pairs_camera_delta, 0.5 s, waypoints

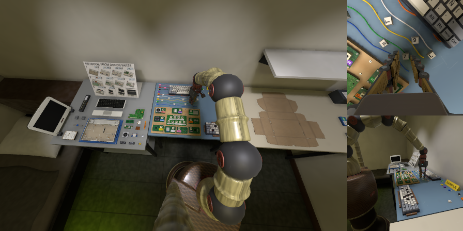R 173 -128 1040, 0 45 89, 76 -58 29, 26. Base. Camera 919, 0 -44 -90

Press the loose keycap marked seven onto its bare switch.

position x=+1 y=+2 z=+3 rotation rx=+0.2 ry=-0.2 rz=+0.0 | base forward=+0 left=+0 turn_left=+0.0
